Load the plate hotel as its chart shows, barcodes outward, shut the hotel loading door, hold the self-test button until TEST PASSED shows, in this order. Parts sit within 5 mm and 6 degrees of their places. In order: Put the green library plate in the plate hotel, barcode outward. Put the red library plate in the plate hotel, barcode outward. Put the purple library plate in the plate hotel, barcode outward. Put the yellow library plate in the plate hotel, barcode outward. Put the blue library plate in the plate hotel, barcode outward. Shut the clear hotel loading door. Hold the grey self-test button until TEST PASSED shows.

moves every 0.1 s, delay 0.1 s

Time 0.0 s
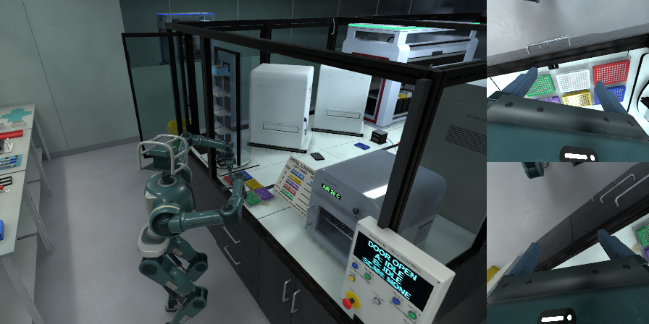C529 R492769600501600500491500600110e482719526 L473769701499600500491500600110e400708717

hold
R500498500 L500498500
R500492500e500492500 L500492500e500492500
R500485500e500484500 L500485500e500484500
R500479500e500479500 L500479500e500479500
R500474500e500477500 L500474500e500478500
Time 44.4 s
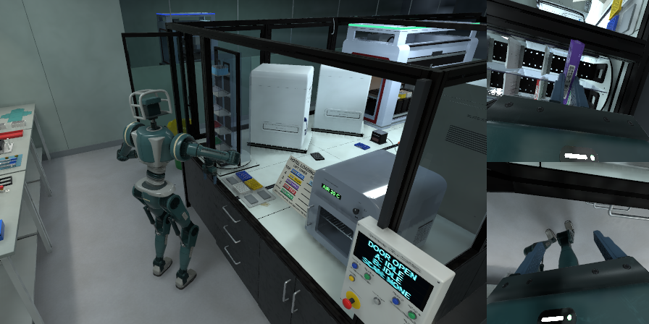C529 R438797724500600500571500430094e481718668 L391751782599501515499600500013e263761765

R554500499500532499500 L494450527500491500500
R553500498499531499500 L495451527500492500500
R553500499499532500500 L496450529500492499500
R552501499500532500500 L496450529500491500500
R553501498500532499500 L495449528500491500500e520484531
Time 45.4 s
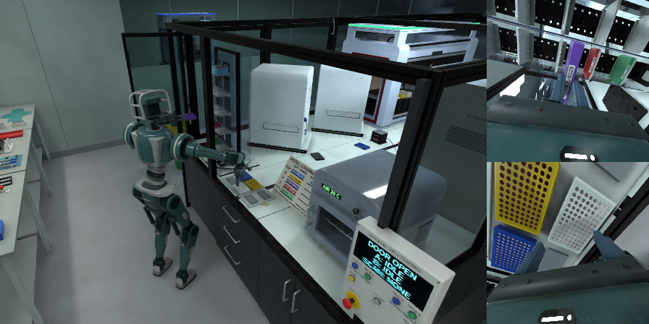C529 R495798722499600500461500408094e479712656 L385697811589501545499600500013e280746793

R552502498500532499500 L530475524500496499500
R544501498500527500500 L541487521
R533501499500520500500 L546493517
R520501499499512499500 L540497512501500500500
R510501499499506499500 L529499508
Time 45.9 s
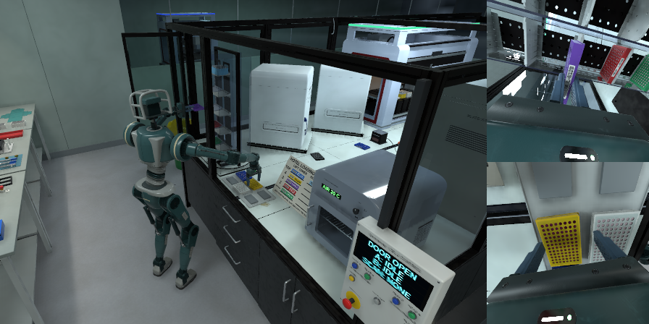C529 R519799721499600501420500440094e481715663 L401685823586500550500600499013e302739802

R504500500500502499500 L517501505
L509502502
L504501501
R500500500500500500500
hold
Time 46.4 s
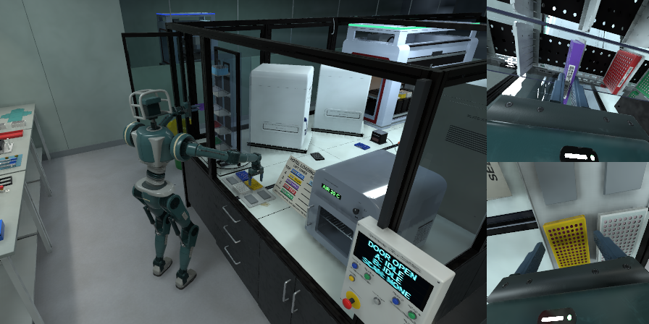C529 R521799721500600500417500445094e481715665 L410685826586500550500600500013e310738802

hold
R500502501500501500500e501497503 L510500506500501500500e505495502
R500505502 L521500512499502500500e512492503
R501507502 L530502517499501501500e520491502
R500507501 L532504517499500502500
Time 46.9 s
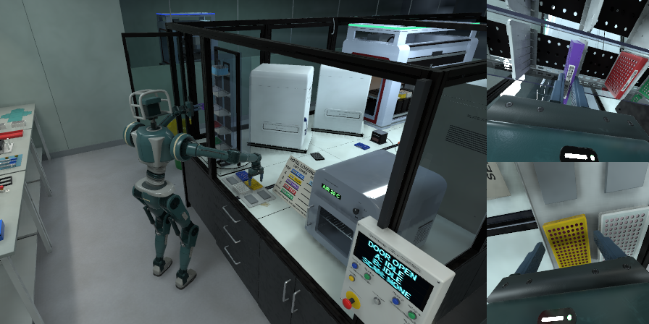C529 R521800722500600500416500445094e481715666 L416685829587501549500600499013e313736803

R500507501500501500500 L523506512499500502500
R500508501 L510506506499500502500
R499509500500500500500 L503505503
R499509500 L501503500
R500508500
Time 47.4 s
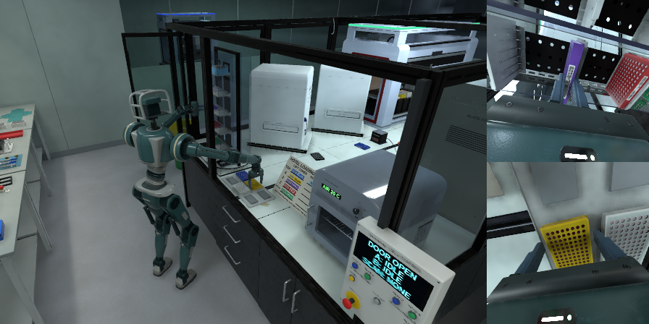C529 R521805722500600500416500446094e481717668 L424688834587504549497600498013e320734803

R500506500 L500501500
hold
hold
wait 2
R500500500500500500479 L500500500500500500521
hold
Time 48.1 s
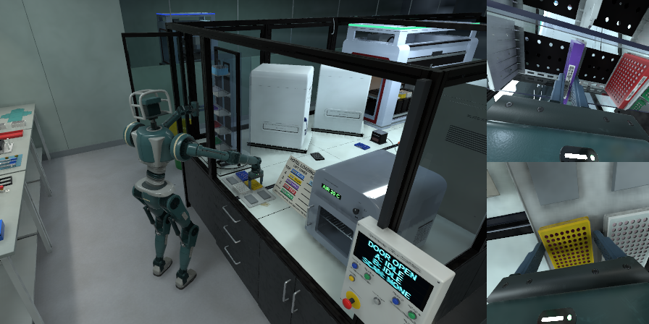C529 R521807722500600500416500446094e481718669 L425688834587504549497600497013e320734803

hold
hold
R500499500 L498500499
R500492500 L490501494501499498500
R500484500 L482503490502499497500
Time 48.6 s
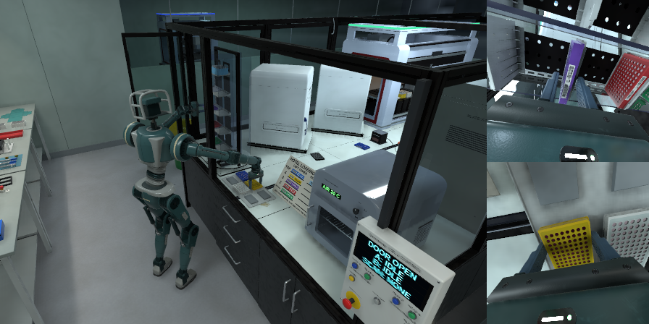C529 R521806722500600500416500446082e481718669 L424688834587504549497600498034e320734803

R497478500500498500500 L485511492
R492476500500495500500 L495518498
R482484501500489500500 L507514504
R473493501500484500500 L513506507e507499499
R468499501500482501500 L515500508e510495501
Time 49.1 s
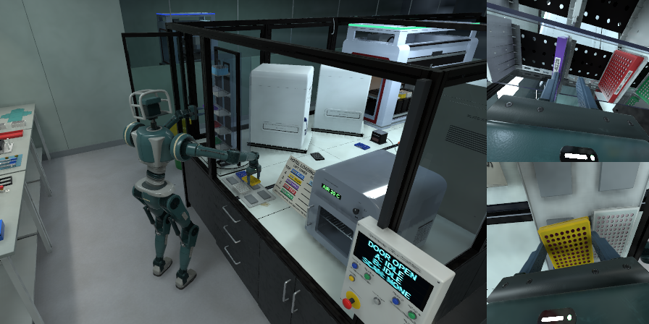C529 R516797722501600500423500436082e481713663 L421694832587501550499600499034e315741800

R467500500500481501500 L514500508e510495501
R467500500500481500500 L509500505e507497500
R467500501500481500500 L504500502e504499500
R467500501500481501500 L501499501e501500500
R468499500500481501500 L499500500e499500500
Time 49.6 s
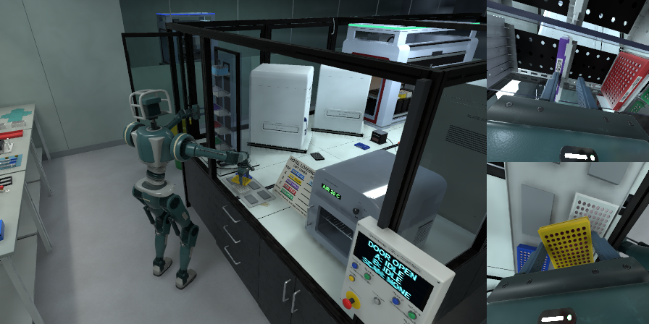C529 R498797723500600500450500414082e480711657 L426694835587501550499600499034e320739800

R467499500500480500500 L490499494e492503500
R467500501500481500500 L479500488e483508499
R467500501500481501500 L468502481500500499500e473510498
R467500501500481501500 L462507475500501499500e465513496
R468499501500481500500 L466518471500504500500
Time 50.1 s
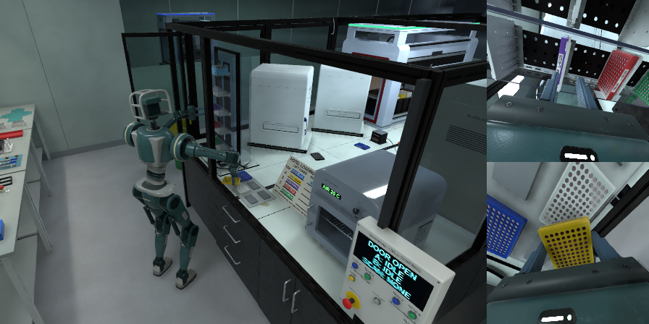C529 R481796723500600500484500401082e479711655 L416694829587500550500600500034e313742800

R467499501500481500500 L474529469500506500500
R467500501500481501500 L480537469500507500500
R467501501500481501500 L484542469500509500500
R468500500500481500500 L485544469500509500500e459516477
R467500500500481500500 L484545468500509500500
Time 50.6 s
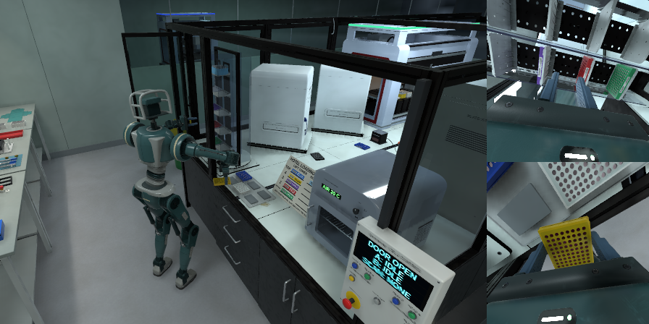C529 R463796724500600500519500402082e480712656 L403712812592500538500600500034e293753792

R467500501500481501500 L484545467500510500500
R467500501500481501500 L485544468500509500500
R467500501500481500500 L485545468500509500500
R468501500500481500500 L484545469500509500500
R468501501500481500500e502507521 L484544468500509500500
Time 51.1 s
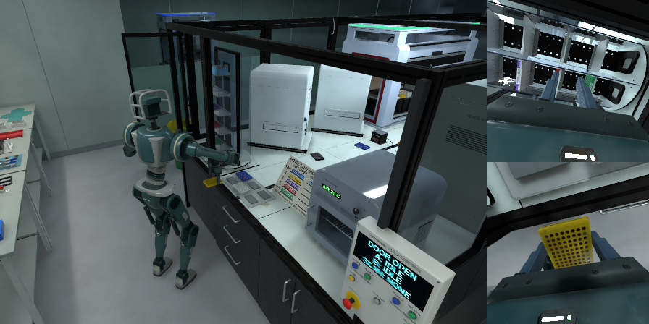C529 R445796724500600500552500415082e481715662 L395736795597500523500600500034e272758777

R467500501500481500500e502507523 L484545468500509500500
R467499503501481501500e500509525 L484544469500509500500
R467499505500481501500e499511529 L484545468500510500500
R468497511500481500500e497511538 L484544467500510500500
R468494518500481500500 L485544468500509500500
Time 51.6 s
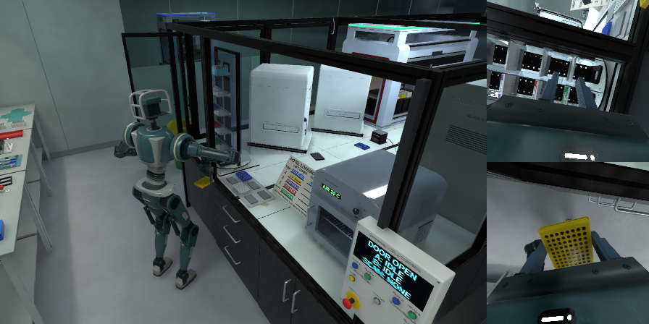C529 R428796726500600500579500439082e481720675 L386760777600500506500600500034e258755767

R467491527500482500500 L488543467500509501500
R467489534500483500500 L493541464500510501500
R467487540500483501500 L501538460500511500500
R469486541500483501500 L508533459500511500500
R475489532501487500500e482496542 L509524467500509500500
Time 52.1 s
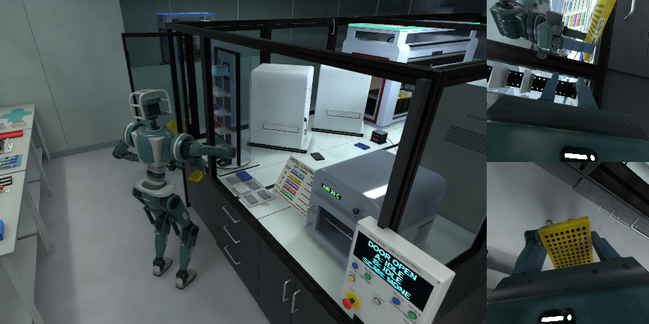C529 R410791743500600500595500468082e475725703 L383781758599500488500600500034e257756764

R483493522501491500500 L507516477500506500500
R491496512 L504509487500503501500
R496498505500498500500 L502504494500502501500
R498499502 L501501497
L501500500
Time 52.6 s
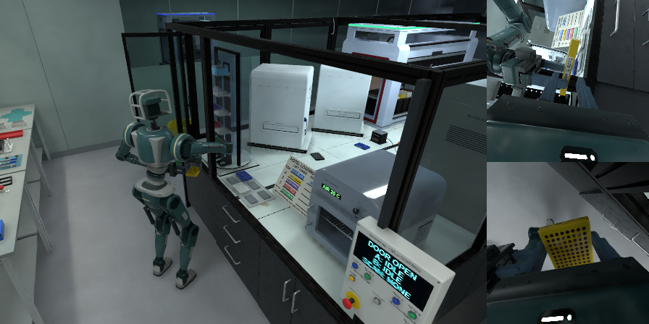C529 R403788752500600500598500480082e469724716 L386788749598500480500600500034e262761765

hold
hold
hold
L507500498500499500500
L514500497
L519500496500499500500
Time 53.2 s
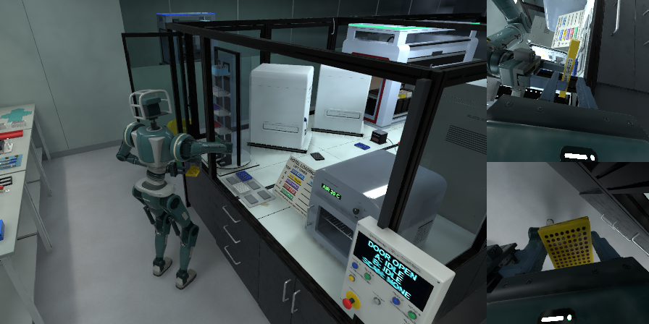C529 R403788752500600500598500480082e469723717 L388788748598500480500600500034e263761765

L519499496
L515499497
L509500498
L504501499
hold
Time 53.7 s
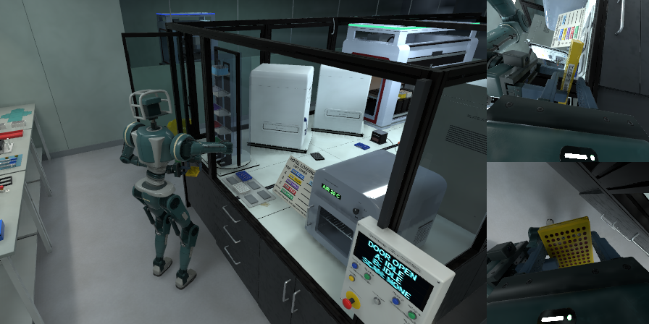C529 R403788752500600500598500480082e469724717 L395788747598500481500600500034e270766764

hold
L500500500500500500473
hold
hold
hold
hold
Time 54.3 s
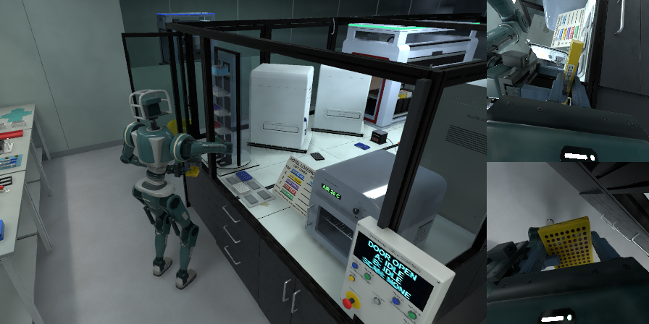C529 R403788752500600500598500480082e469724717 L395788747598500481500600500014e270766764

hold
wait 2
R500500500500500501514
R500500500500500501512
hold
hold
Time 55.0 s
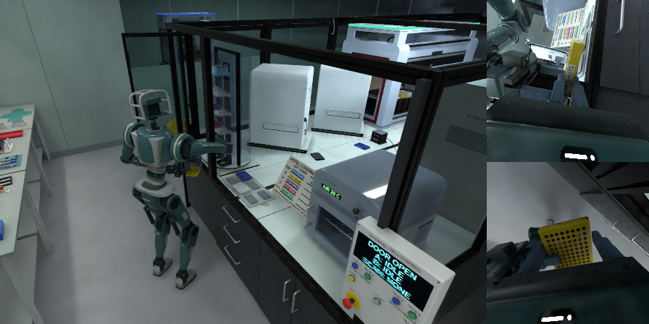C529 R403788752500600500598500480092e469724716 L395788747598500481500600500013e270766764

R500491500
R500477500
R504475494 L499499507500498500500
R509486485 L499498519500496500500
R516501474500501500500 L499494530500493500500
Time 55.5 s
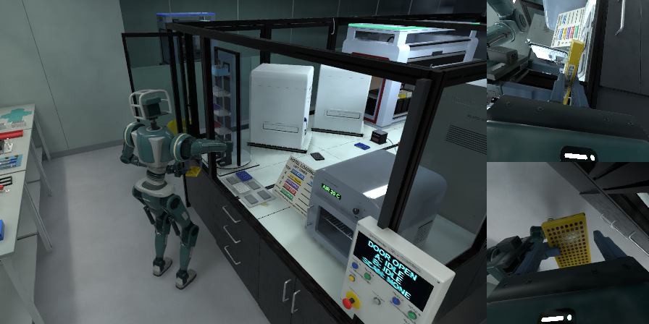C529 R404781751500600500598501480094e470720716 L395788748598500482500600500013e270766764

R524512465500505500500 L498487541500490500500
R529520461499510500500 L497476541500490500500
R529527464499514500500 L496462532500491500500
R530532467498517499500e510504450 L496447527499492497500
R529526476500518499500e506498457 L495449521500493499500
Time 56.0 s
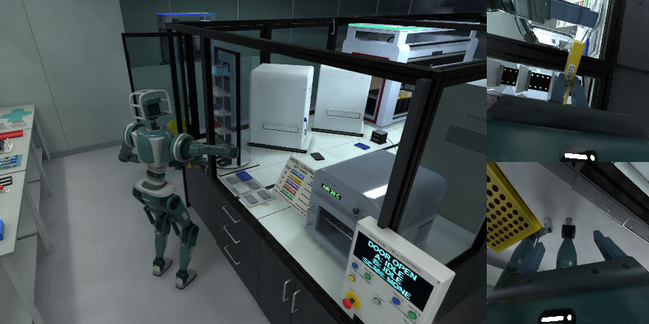C529 R417788734499600500594501467094e479722693 L394777766600501497499600500013e266763765

R529519485500519499500 L496447521500493500500
R529512493499519499500 L497447521500493500500
R528505500499519500500 L497448521500493499500e500493512
R528501505500519500500 L496447521500493499500e503492516
R526500507500519500500 L497449522500494500500
